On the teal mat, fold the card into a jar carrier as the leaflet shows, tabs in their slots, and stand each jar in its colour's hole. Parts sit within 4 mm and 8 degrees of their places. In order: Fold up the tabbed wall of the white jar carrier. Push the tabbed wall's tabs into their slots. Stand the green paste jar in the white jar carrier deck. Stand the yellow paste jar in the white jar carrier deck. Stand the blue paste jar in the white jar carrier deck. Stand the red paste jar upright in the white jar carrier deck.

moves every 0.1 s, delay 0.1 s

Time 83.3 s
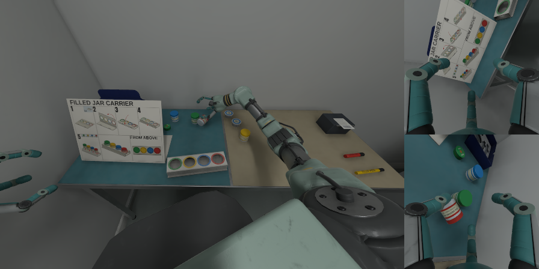C546 R501618412424556532508459591085t500449647i544525647m456525647e577598330 L395581289522557579576541449090t500553647i546473646m454473647e366550174 E476546

R480517508
R477520510
R476521510
R477519509
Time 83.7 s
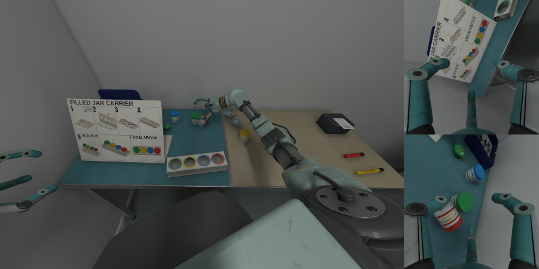C546 R497622414424556532508459591085t500449647i544525647m456525647e569599332 L395581289522557579576541449090t500553647i546473646m454473647e365550174 E476546

R481515507
R485511505
R492506503
hold
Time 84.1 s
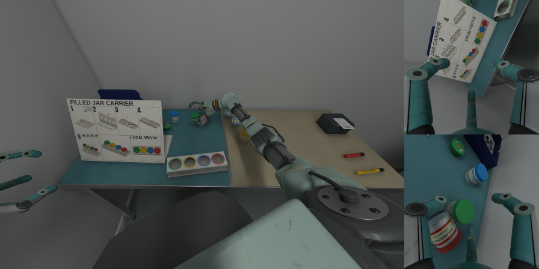C546 R488629418424556532507459591085t500449647i544525647m456525647e560600333 L395581289522557579576541449090t500553647i546473646m454473647e366550173 E476546

hold
hold
Rt500511500m508495500
Rt500517500m509495501
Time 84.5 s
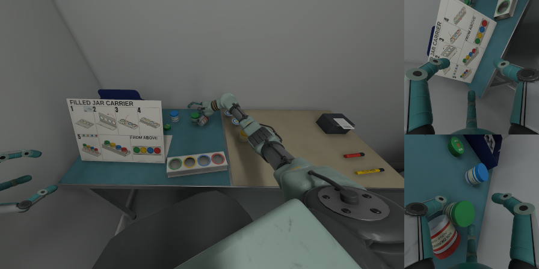C546 R487630418424556532508458591085t500450647i544525647m456525647e559600334 L395581289522557579576541449090t500553647i546473646m454473647e366550173 E476546

Rm509495501
Rm509495501
Rm509495500
Rt500503500m509494500
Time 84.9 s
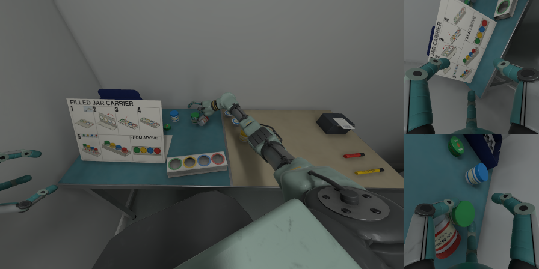C546 R487630418424556532508458591067t500465647i544525647m466520648e559600334 L395581289522557579576541449090t500553647i546473646m454473647e366550173 E476546

Rt500504499m510493499
Rt500506498
Rt500508497
Rt500510496
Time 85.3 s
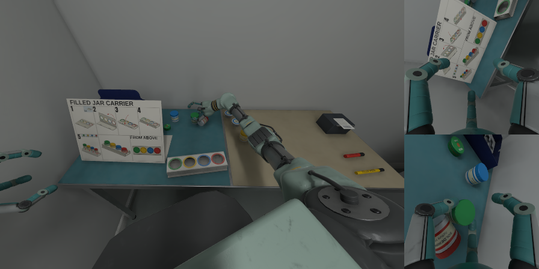C546 R487630418424556532508459591065t500464647i544525647m470519649e559600334 L395581289522557579576541449090t500553647i546473646m454473647e366550173 E476546

Rt500511496
hold
hold
hold
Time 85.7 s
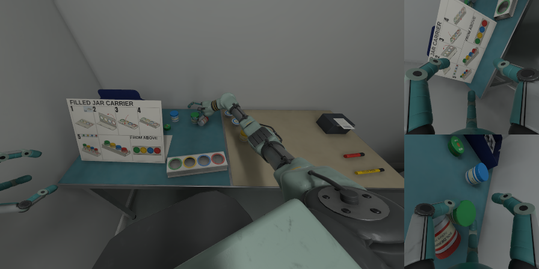C546 R487630418424556532508458591064t500467645i544525647m470522649e559600334 L395581289522557579576541449090t500553647i546473646m454473647e366550173 E476546

R500488499
R499477500
R498462501
R497455499
